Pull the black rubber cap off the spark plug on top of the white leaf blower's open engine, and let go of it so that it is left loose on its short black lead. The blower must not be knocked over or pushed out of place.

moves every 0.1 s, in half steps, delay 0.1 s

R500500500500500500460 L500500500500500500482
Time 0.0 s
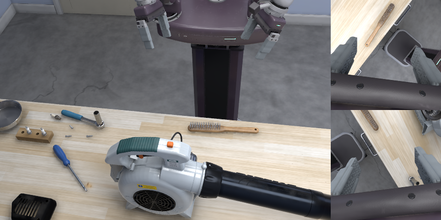C549 R475703497519590462448476418094e485613573 L549703481459590489471499596094e572612545

R499496486499502498460 L491500486497496503500
R495492463499506496460 L476498468489492506500
R491488435498510491460 L460500445484488508500
R487484412497512490460 L446500422480480514500
R485482401495514488479 L437500412477476516500
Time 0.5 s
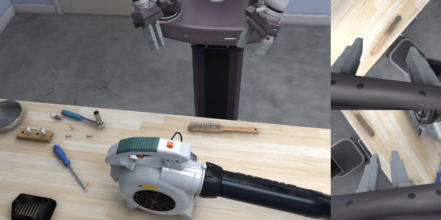C549 R474701487521589460442478421012e482612566 L542703472455587478464505593076e572612541

R484482399494516487500 L435500411477474516500
R485482401494516487500 L434498414478472518500
R485482401494516487500 L436498416481470518500
R487482402493516488500 L437502420484470516500
R487484402493516488500 L435504421486468514500
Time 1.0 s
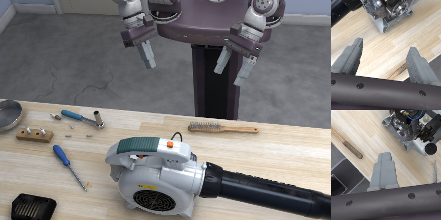C549 R470697458525585454429484431000e474613544 L524704448453573451440514578076e568615527

R485486401494516487500 L435506424489466515500
R485486401494516487500 L435510427493466514500
R485486401493516488500 L434514433497466513500
R485488401493516488500 L435518437500464513500
R487490402493514488500 L436520444502464512500
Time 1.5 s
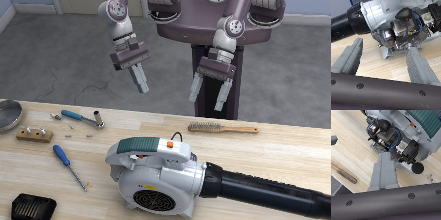C549 R466694430528580447418490443000e469620524 L505709427464566433417510554076e558632517

R485490401493516488500 L437524449505466509500
R485492403493516488500 L438526453508466506500
R485492406493514488500 L440528459512468505500
R488494422494512489500 L449524470511474504500
R493494444496510493500 L463520481507480502500
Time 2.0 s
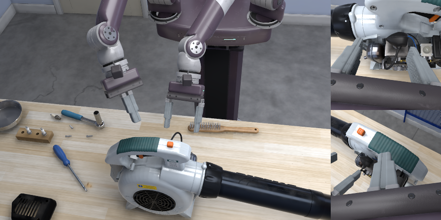C549 R462693403529575440411498455000e464634505 L488717413482570431403501526076e542650504

R499494470496508495500 L480510491504488502500
R502492490
hold
hold
hold
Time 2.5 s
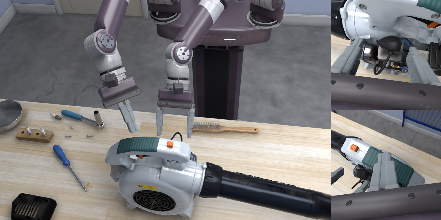C549 R461692397528573437409500459000e463640500 L484719411487572432402500518076e536655500

hold
R501500502
hold
hold
R507520502 L498512494
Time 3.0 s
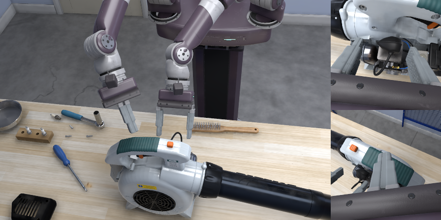C549 R461693397528573437409500459000e463640500 L484719411487572432402500518076e536655500

R510544500 L489528483500502500500
R509550498 L488534476
R506542498 L491530476
R504530502 L496522483
R504518505 L500512490
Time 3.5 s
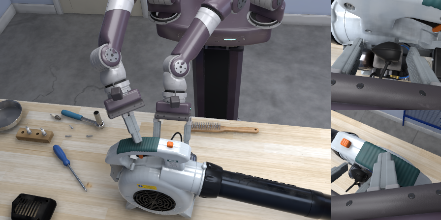C549 R462703396528573437409500459000e463642498 L481727405487572432402500519076e532661495

R504514505 L503504497
hold
hold
L502498499500502500460
hold
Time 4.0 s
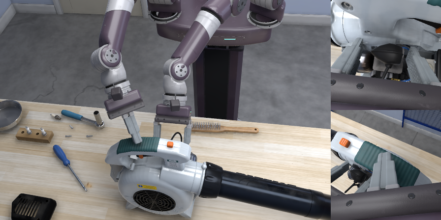C549 R462703396528571436409500459000e463643498 L481728404486572432402500519076e532663493

L501498502
hold
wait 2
L504488502
L503478503
L503468503
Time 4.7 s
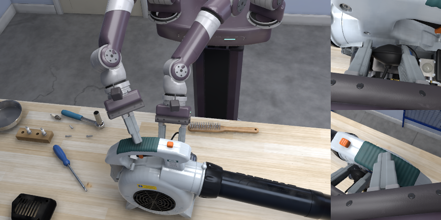C549 R462703396529571436409500459000e463643498 L481728404486572432402500520046e532663493

L503456503
L503444503
L503434503
L503440503
hold
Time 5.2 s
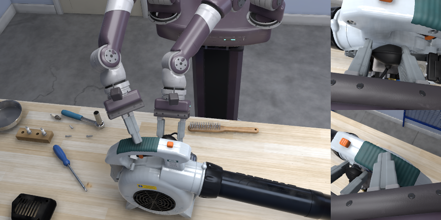C549 R462703396528572436409500459000e463642498 L481719404486572432402500520046e532659494

hold
L502498499
hold
hold
hold
hold
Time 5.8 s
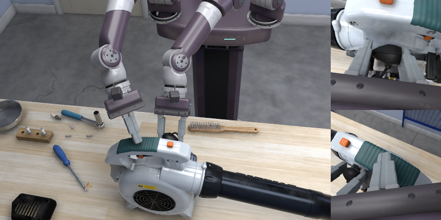C549 R462703396528571436409500459000e463643497 L481719404486572432402500520046e533658494

hold
hold
hold
hold
hold
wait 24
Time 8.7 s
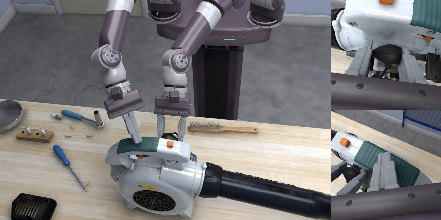C549 R462703396528571436409500459000e463643497 L481719404486572432402500520046e533658494

hold
hold
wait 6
L505496522496498501500
L510500546490498500500
L516516567484500503500
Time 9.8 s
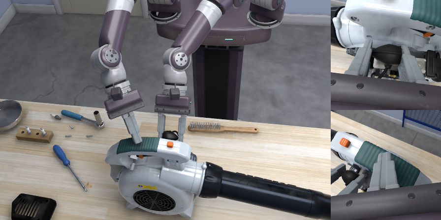C549 R462703396528572436409500459000e463643498 L481719407486570430402500520046e533658496

L516536575480500504500
L514554564480500504500
Re499506496 L510560544483500504500e514552535
L508546525488500502500e503532516
L504530515494500502500
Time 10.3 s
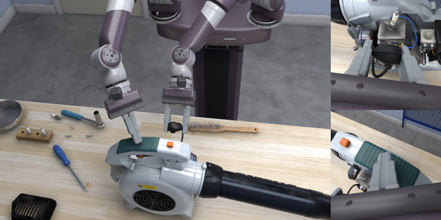C549 R462703396528571436409500459000e462643497 L485731423483556419402500520046e540665511

L505518509
L504512507497500500500
Re502506493 L502506506e494500499
L503506503500498500538e493494495
Le496498498
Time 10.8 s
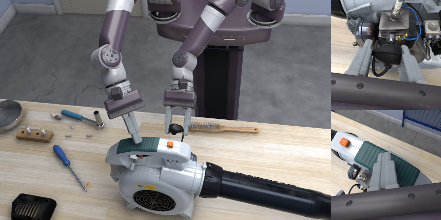C549 R462703396528572436409500459000e463643497 L485735424483553417402500520046e540669512

hold
hold
R504512505 L501496504
R504496505e500502497 L503486516e504480507
R504474507e501492504 L508474532e508462516
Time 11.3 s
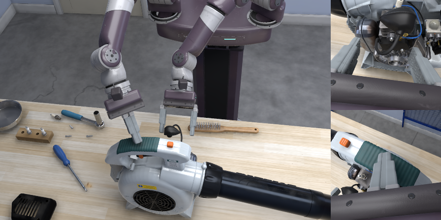C549 R462703396528572436409500459000e463643497 L485735425484553417402500519084e539668512

R497442521 L514458551
R491422536 L515446565
R491428539e498478517 L515448565e513426528
R491446530e497480521 L513458554e504426517
R493472514e498486510 L507476528e503462510
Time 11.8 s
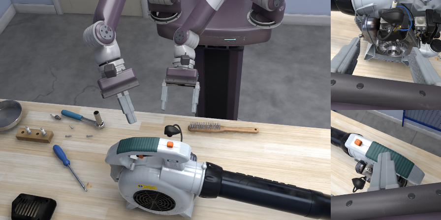C549 R460688403528572437409500459000e463636504 L488723440483553417402500520084e544654520

L502492506
hold
hold
hold
hold
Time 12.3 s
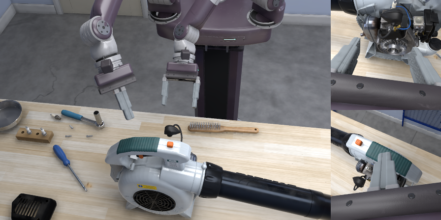C549 R459686403528573437409500459000e463634505 L488721441484553417402500519084e544649521

R504496505 L502498506
R505496506 L502498506
R505496506 L502496506
hold
hold
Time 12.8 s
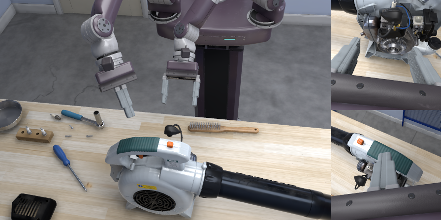C549 R460686404528573437409500459000e463633506 L488721442484553417402500519084e545649522

hold
hold
hold
hold
hold
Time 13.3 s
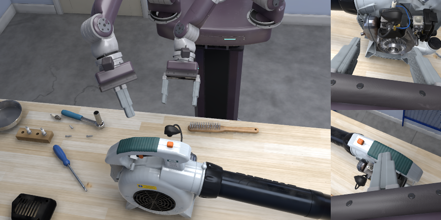C549 R460686404528573437409500459000e463633506 L488721442484553417402500519084e545649522

hold
hold
hold
hold
hold
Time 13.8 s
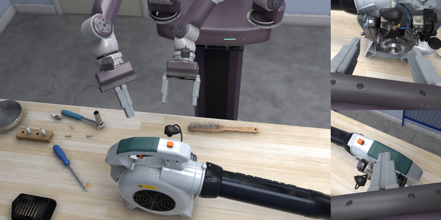C549 R460686404528573437409500459000e463633506 L488721442484553417402500519084e545649522

done
